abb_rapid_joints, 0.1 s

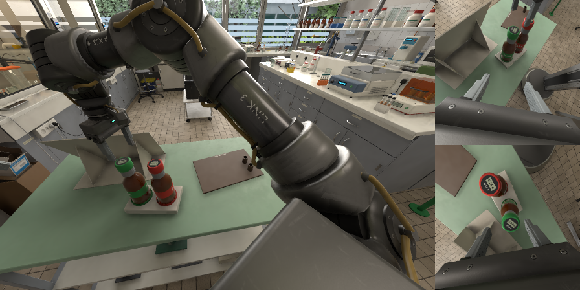R joints 129 -7 -134 68 -58 54 -50, 596 -43 310, 0 0 -100, -58 81 0, 71. L joints 121 31 -121 69 -53 61 -128, 626 212 343, -6 -63 -77, -100 9 0, 74. Torso joints 708. Head -39 38. Camera 117 -54 616, 60 -50 -62, -64 -77 0
T_ROB_R: MoveAbsJ [129.4,-7.4,-133.6,68.0,-57.7,53.6,-50.0], vmax, fine, tool0;
T_ROB_R: g_MoveTo 71.2;
T_ROB_L: MoveAbsJ [120.9,31.0,-120.7,68.6,-52.7,61.0,-128.1], vmax, fine, tool0;
T_ROB_L: g_MoveTo 73.6;
Set_torso [707.7];
Set_head [-39.5,38.5];

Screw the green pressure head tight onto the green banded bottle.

T_ROB_R: MoveAbsJ [128.3,-9.3,-135.1,65.1,-57.1,55.1,-74.0], vmax, fine, tool0;
T_ROB_L: MoveAbsJ [120.8,31.0,-120.7,68.6,-52.7,61.0,-128.1], vmax, fine, tool0;
